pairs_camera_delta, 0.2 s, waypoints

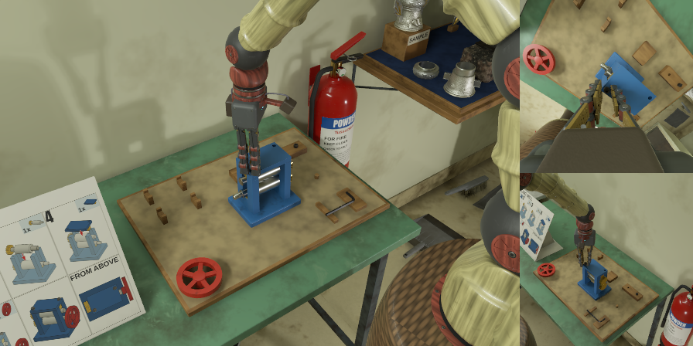R -17 -22 1093, 2 75 66, 25 -64 73, 19. Base. Camera 880, -2 -76 -65

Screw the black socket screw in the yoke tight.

position x=+0 y=+0 z=+0 rotation rx=-0.1 ry=-2.2 rz=-2.0 grip=-19 | base forward=+0 left=+0 turn_left=+0.0
